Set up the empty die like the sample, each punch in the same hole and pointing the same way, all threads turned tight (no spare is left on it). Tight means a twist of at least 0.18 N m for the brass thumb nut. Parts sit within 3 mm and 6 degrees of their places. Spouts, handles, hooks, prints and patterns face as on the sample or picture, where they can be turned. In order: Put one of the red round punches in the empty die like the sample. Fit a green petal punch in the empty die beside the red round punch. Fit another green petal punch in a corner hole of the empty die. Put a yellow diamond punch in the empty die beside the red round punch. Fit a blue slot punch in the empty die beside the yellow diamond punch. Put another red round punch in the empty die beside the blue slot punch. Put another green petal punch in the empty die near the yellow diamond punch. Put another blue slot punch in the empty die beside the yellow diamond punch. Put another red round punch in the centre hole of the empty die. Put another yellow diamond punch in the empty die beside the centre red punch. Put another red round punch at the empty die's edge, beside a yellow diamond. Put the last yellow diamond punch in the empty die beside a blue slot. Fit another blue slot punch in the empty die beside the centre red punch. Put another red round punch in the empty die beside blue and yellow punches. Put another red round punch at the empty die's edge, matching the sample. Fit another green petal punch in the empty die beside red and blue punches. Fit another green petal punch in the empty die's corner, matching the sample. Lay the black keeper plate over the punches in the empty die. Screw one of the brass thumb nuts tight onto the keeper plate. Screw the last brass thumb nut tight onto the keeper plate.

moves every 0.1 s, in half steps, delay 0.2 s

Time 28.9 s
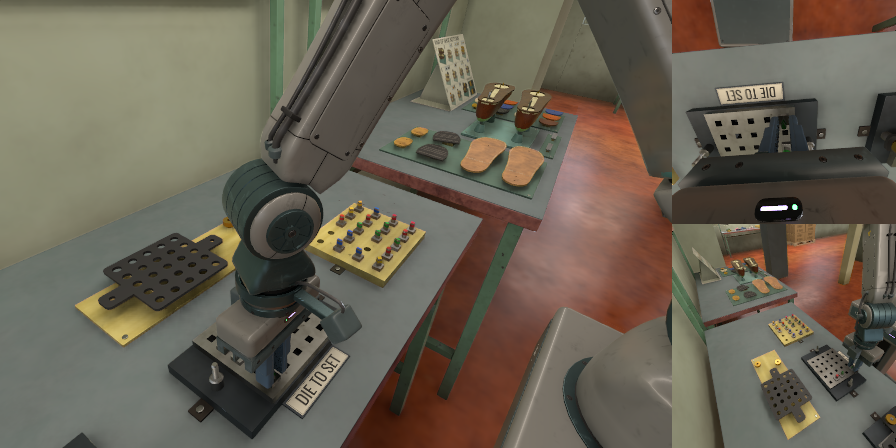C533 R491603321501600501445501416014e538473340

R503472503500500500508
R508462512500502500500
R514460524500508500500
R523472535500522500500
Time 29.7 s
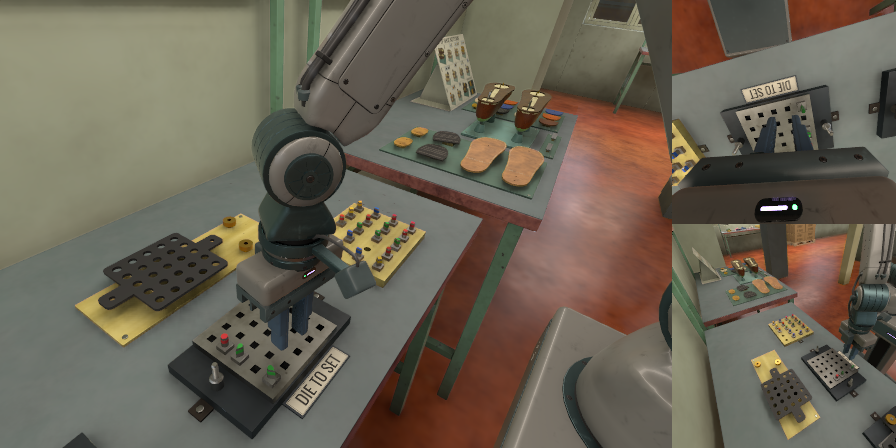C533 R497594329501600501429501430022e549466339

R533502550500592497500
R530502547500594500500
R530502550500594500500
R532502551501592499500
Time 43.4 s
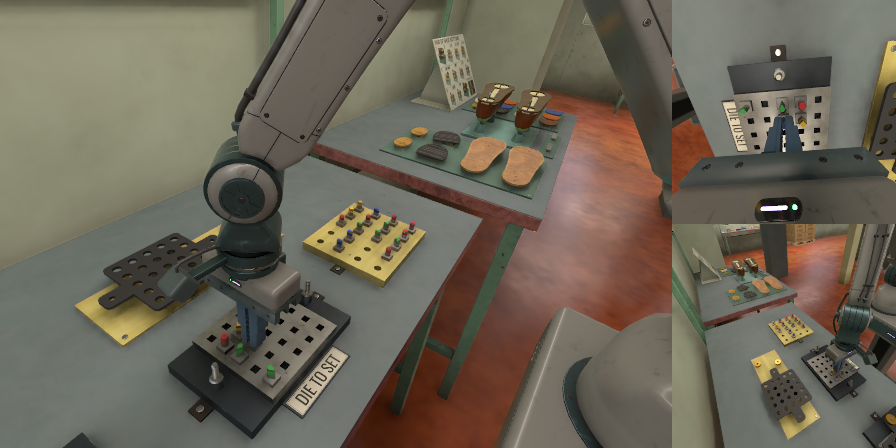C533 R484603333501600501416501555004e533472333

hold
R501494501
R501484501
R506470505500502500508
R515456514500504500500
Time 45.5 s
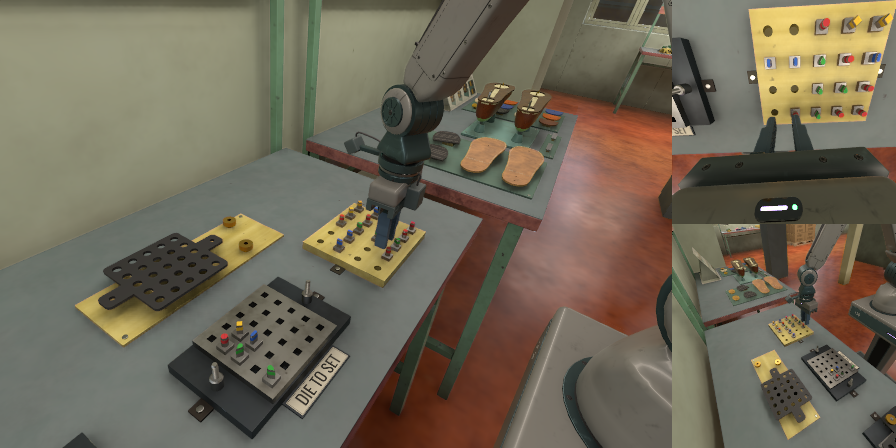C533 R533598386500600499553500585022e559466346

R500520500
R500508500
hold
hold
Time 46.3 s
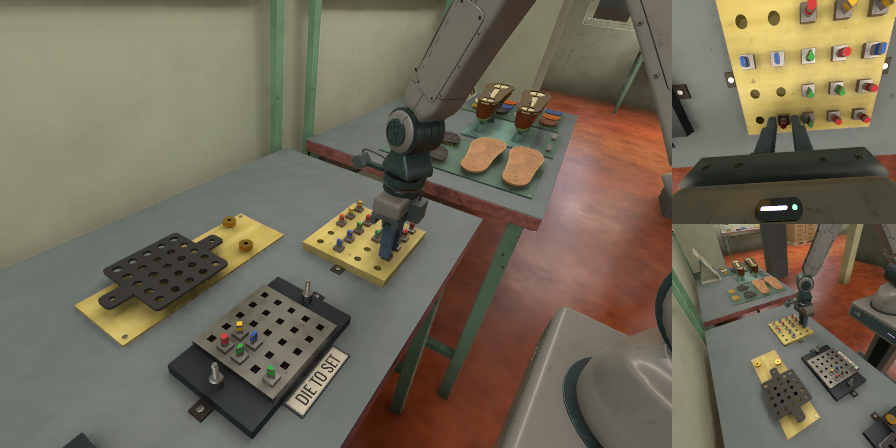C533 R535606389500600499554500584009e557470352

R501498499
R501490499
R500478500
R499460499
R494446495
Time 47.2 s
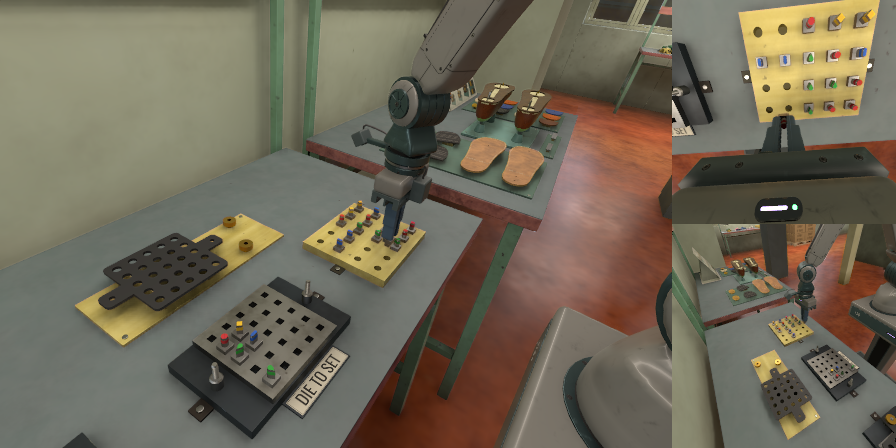C533 R533593385500600500555500584008e560464344

R433496416
R432500415
R433500413500500500500
R433500413
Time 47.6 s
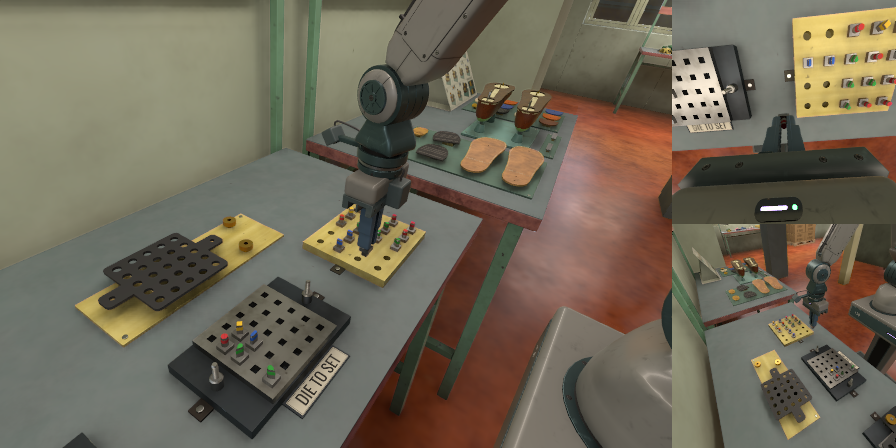C533 R520589369501600500555500584008e557460333

R434500415
R434500415
R434500415
R433502416
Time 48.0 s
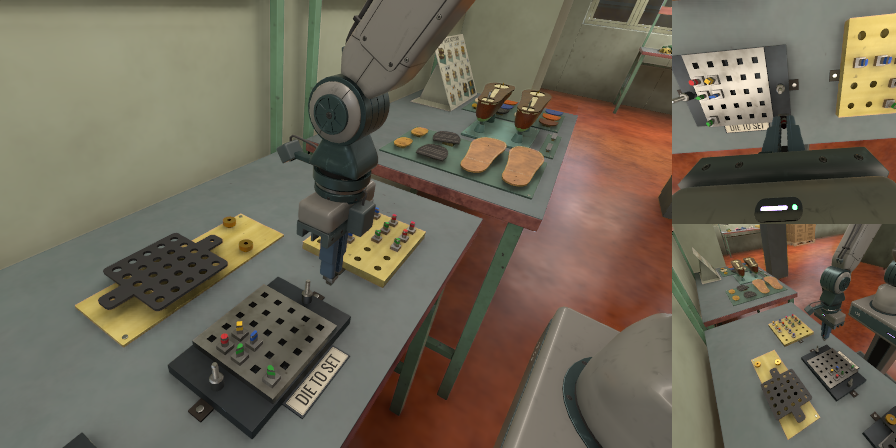C533 R506589351501600500555499584008e550460325

R439508422
R448518433
R466534455
R481544477
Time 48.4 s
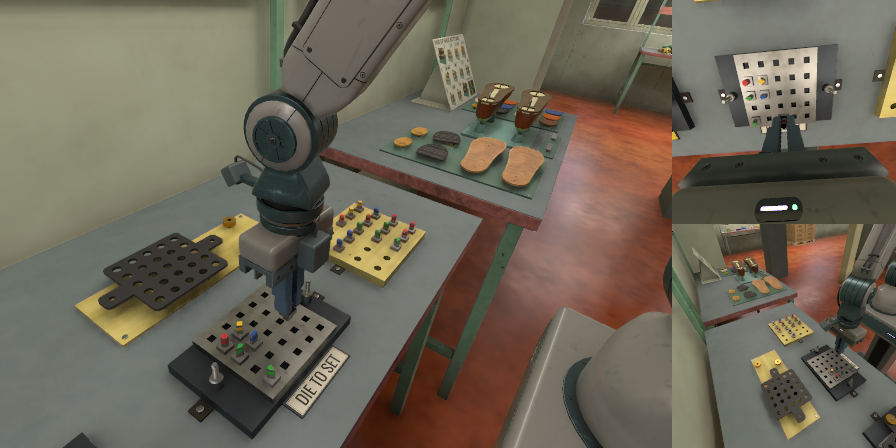C533 R493590334501600500555499584008e543461318

R493538493
R499524499
R501512499
hold
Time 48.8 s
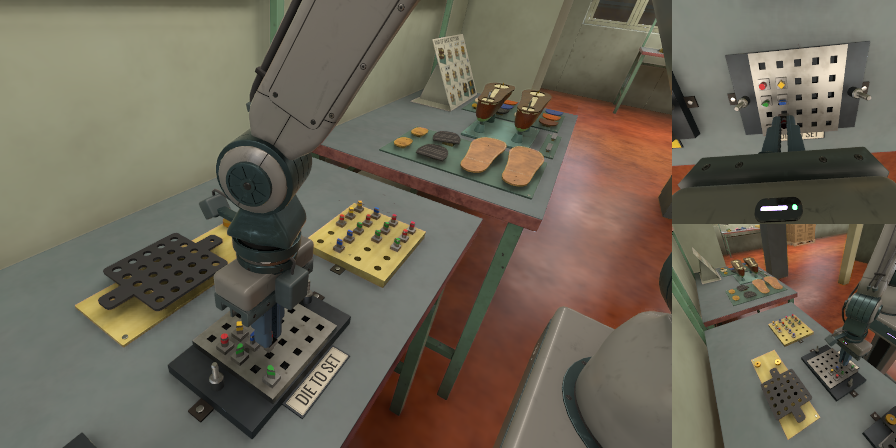C533 R489598330501600500555499584008e535465317

R501500501
hold
hold
hold
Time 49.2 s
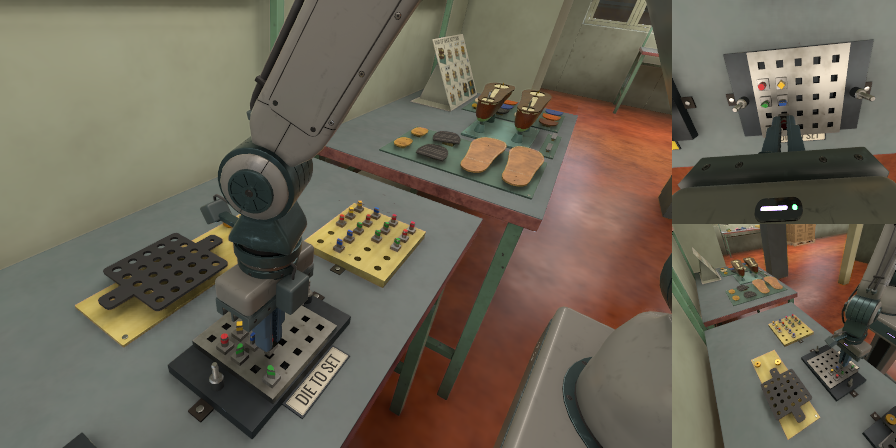C533 R489599330501600500555499584008e534466317

R500500500
R500502500
R500506500
R500510500
R500512500
R500512500
R500510500
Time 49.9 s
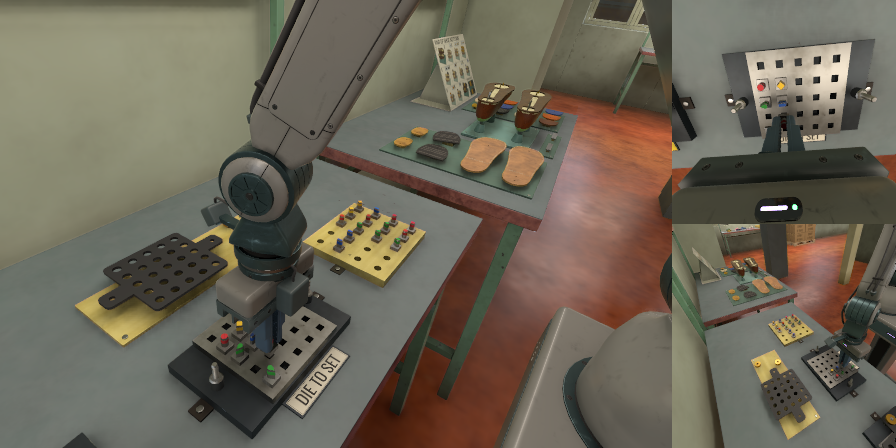C533 R489600330501600500555499584008e533467318

R500508500
R500506500
hold
hold
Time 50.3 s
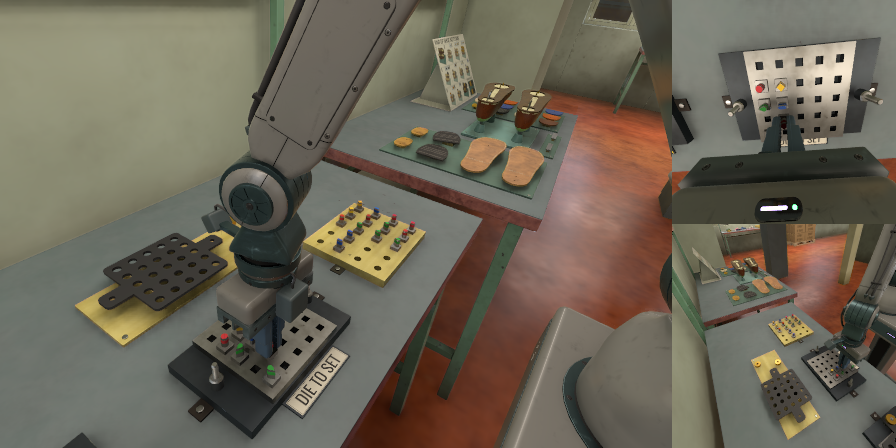C533 R489603330501600500555499584008e531468318

R500500500500500500510
R501500501500500500506
R501498501
R500490500
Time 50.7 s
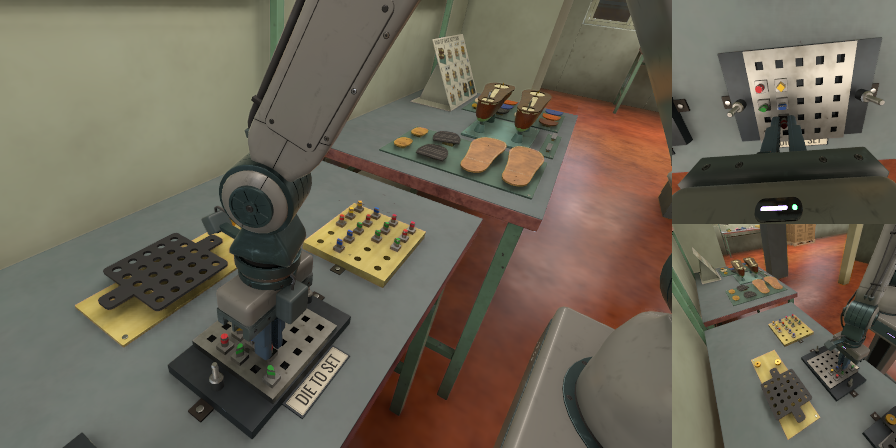C533 R489603330501600500555499584018e531468318

R500480500500500500508
R505466510
R509456522
R522462550
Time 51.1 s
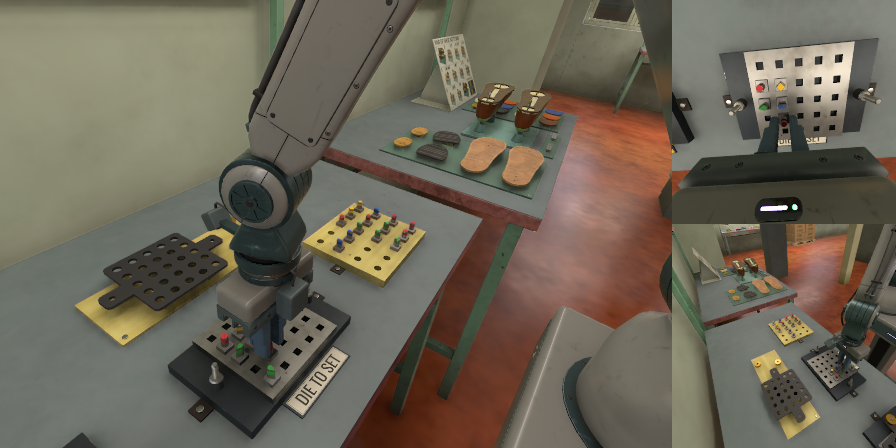C533 R489601330501600500555499584022e533467318

R533478577
R542492596
R544500603
R544504603
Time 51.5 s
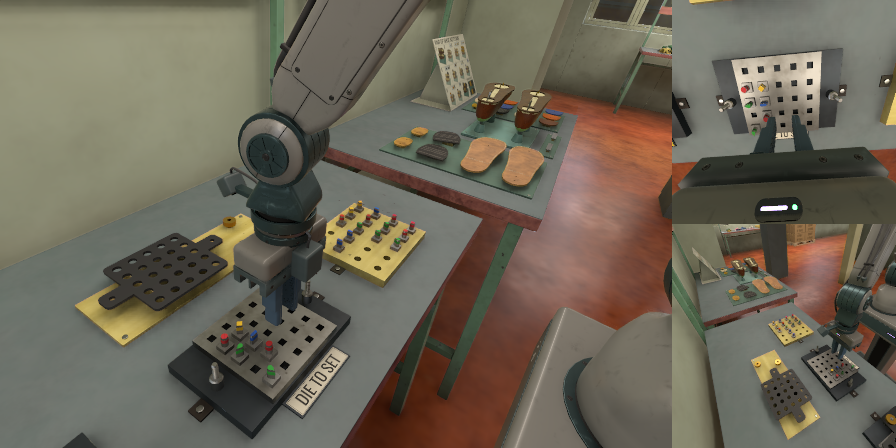C533 R493594339501600500555499584022e540463321

R544504603
R544502603
R546502603
R545504604
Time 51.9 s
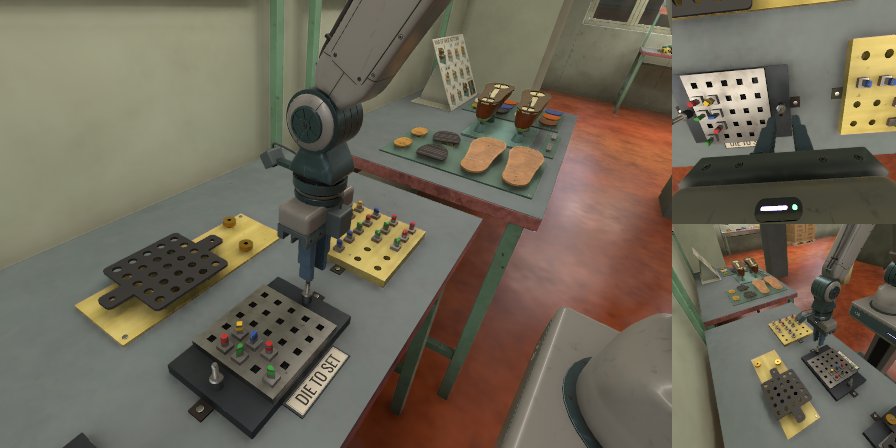C533 R502594361501600500555500584022e545465332

R544504603
R545504602
R545504602
R542510596
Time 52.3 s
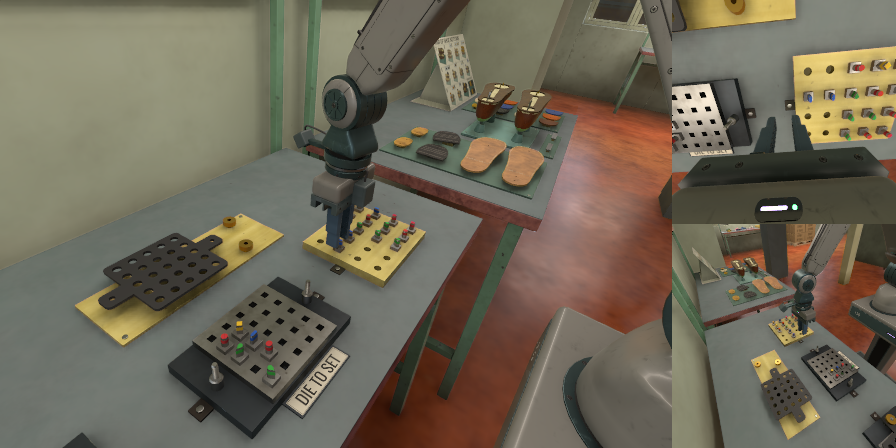C533 R512595382501600500555500584022e550468343

R537518589
R528532564
R517544538
R505542515
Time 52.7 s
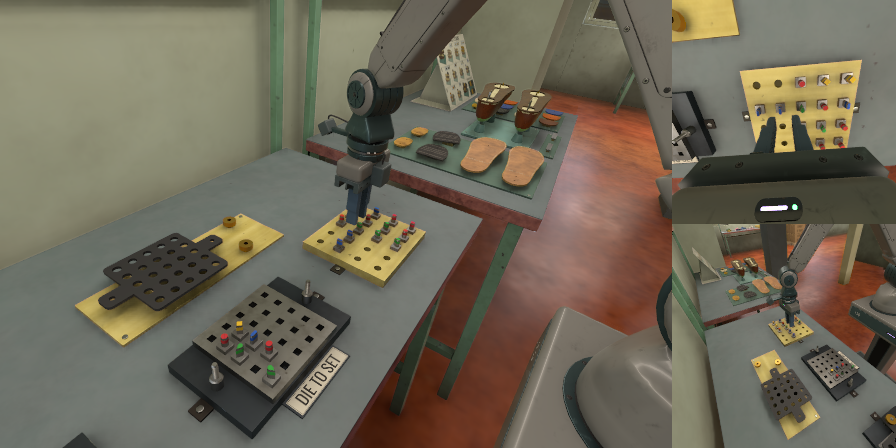C533 R521597403501600499554500584022e554473354

R500530506
R500516500
hold
hold
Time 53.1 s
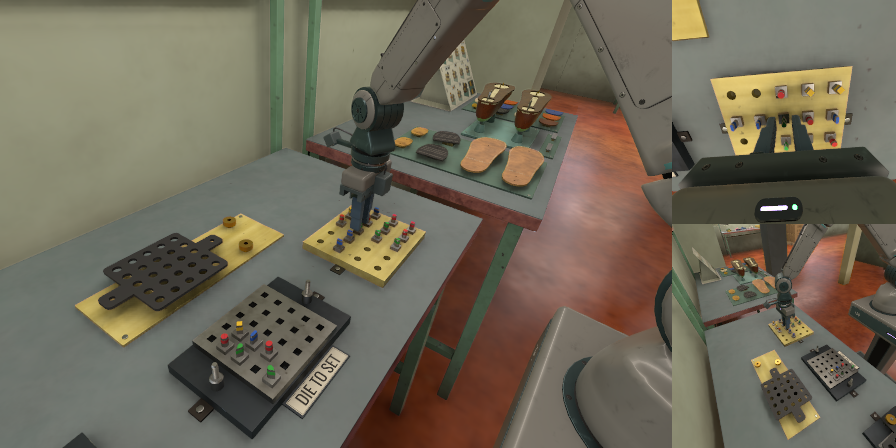C533 R523605408501600500554500584022e553479360

hold
R500500500500500500478
hold
hold
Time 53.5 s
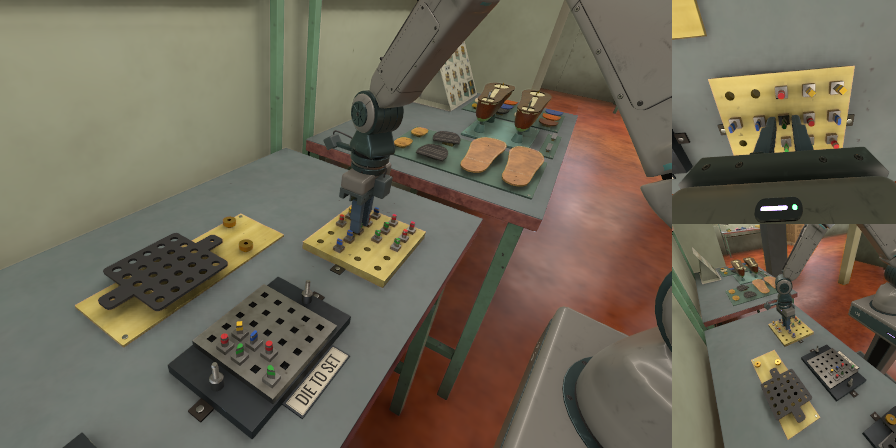C533 R523606408501600500554500584017e553479360

hold
R500496500
R500486500
R500472500
R499454499
R491440489
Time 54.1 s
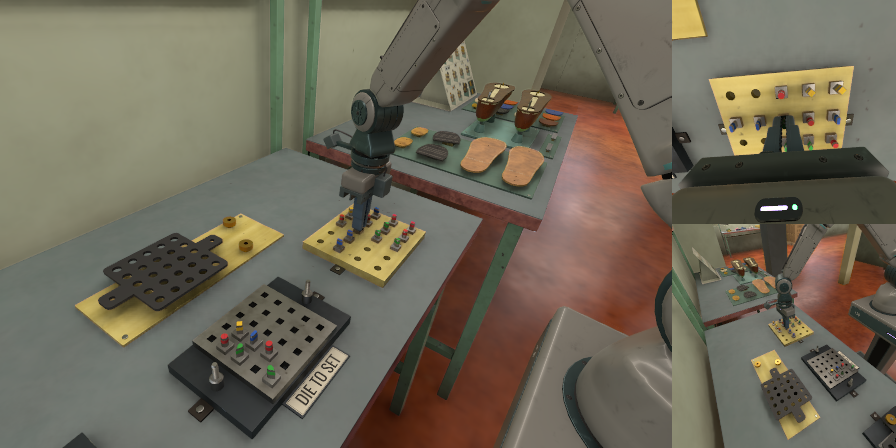C533 R523605408501600500554500584006e553479360

R476434467
R460444444
R443468426
R436490416
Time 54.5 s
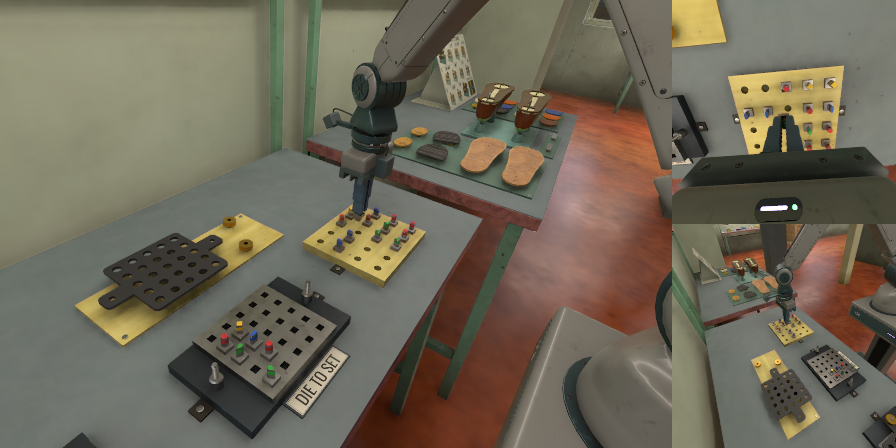C533 R521593405501600500555500584006e555472353

R434500412
R433500411
R434500409
R434498412
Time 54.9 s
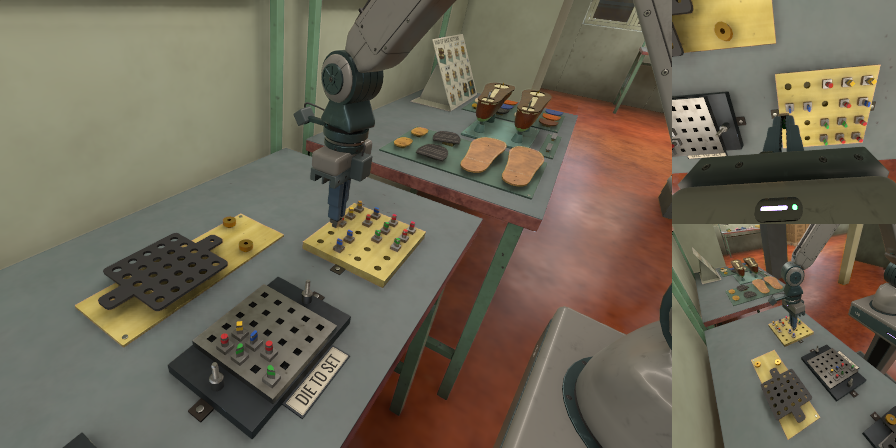C533 R508589388501600500555499584006e550468343

R434500412
R434500412
R433500411
R436502413
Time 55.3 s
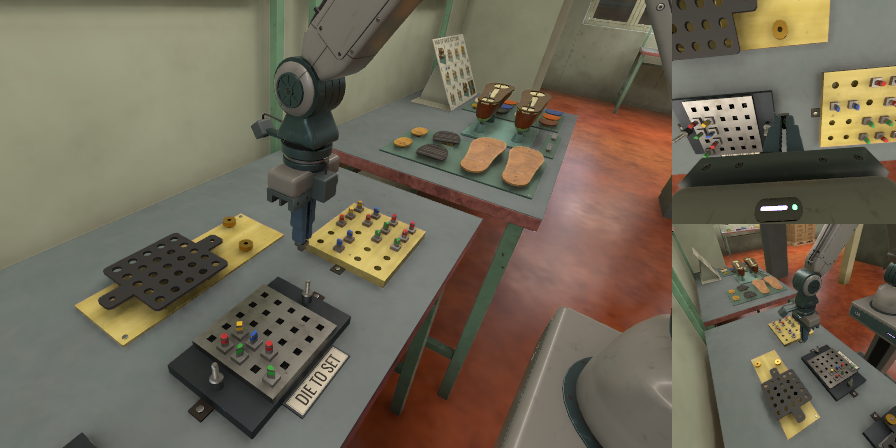C533 R494589370501600500555499584006e543467334

R440510420
R452522434
R470538459
R485544481
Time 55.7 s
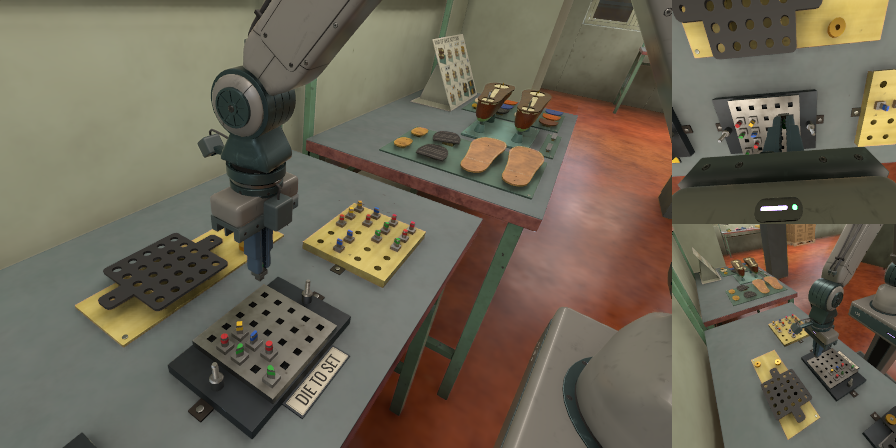C533 R481590352501600500555499584006e536468327

R494536495
R499522499
hold
hold
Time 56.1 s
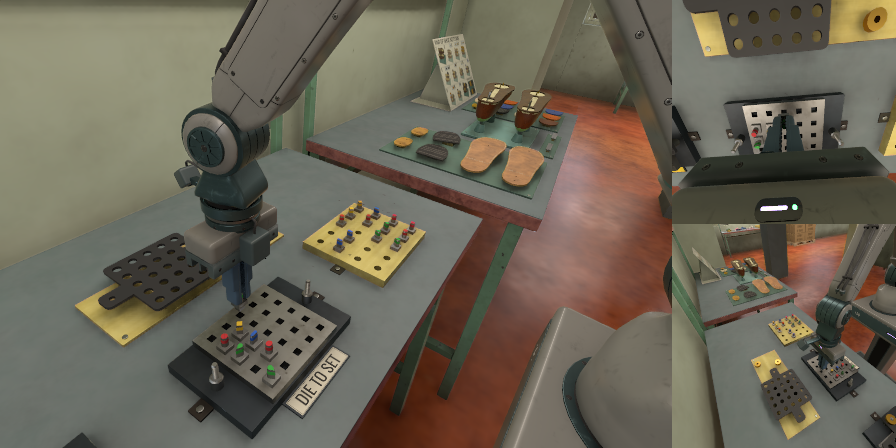C533 R476598346501600500555499584006e529472326

hold
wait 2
R500502500
R499504501
R499506501
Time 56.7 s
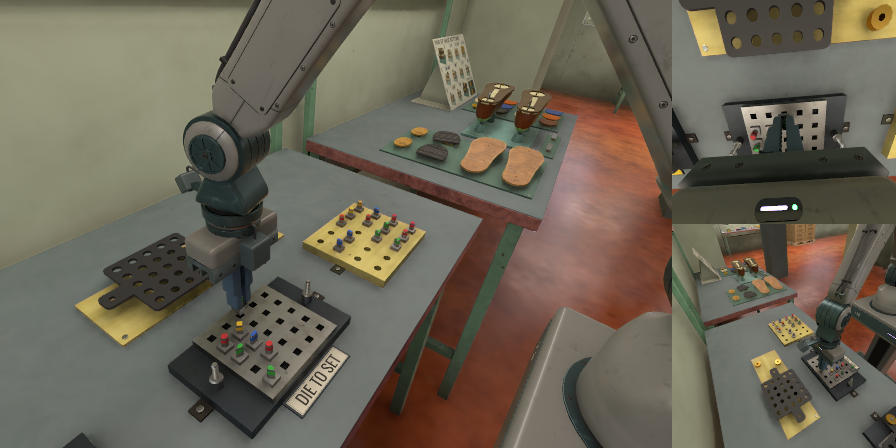C533 R476599346501600500555499584006e529473326

R501510501
R503512500
R500512500
R500512500
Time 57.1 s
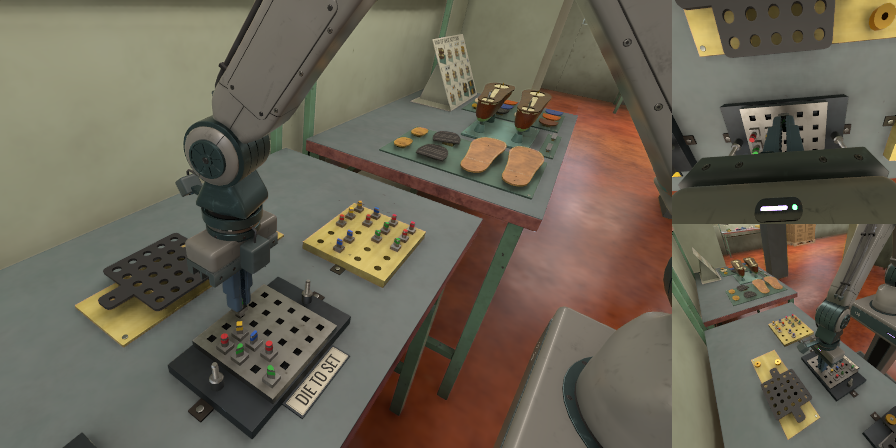C533 R477601346501600500554499584006e528474326

R500508500
hold
hold
R500500500500500500510
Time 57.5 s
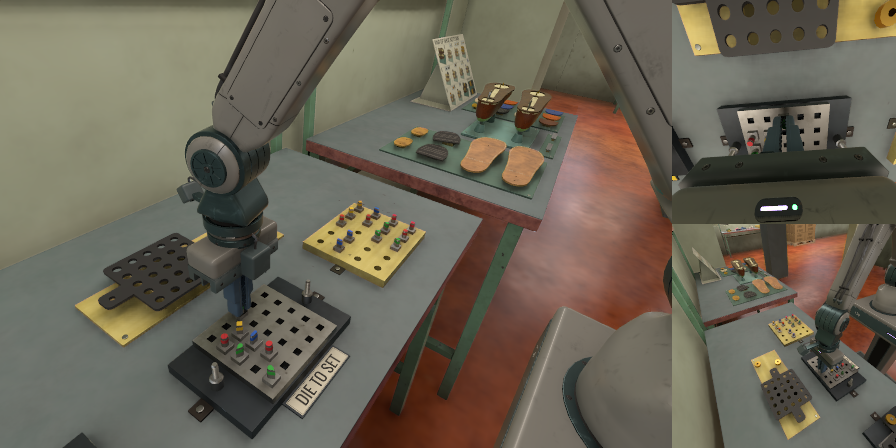C533 R476603346501600500554499584006e526475327

R500500500500500500508
hold
hold
R500498500
R500488500
